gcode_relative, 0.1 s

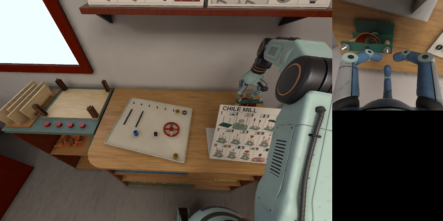R 593 -180 197, -2 0 -100, 36 93 -1, 28, tips 0 -22 133, 19 11 133, -19 11 133. Base. Camera 46 214 701, 63 3 -77, 5 -100 0

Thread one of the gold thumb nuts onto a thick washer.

G91 G1 X0.0 Y0.0 Z0.0 A0.0 B0.0 C0.0 S27.7
M100 (thumb) 0.0 -1.1 0.0
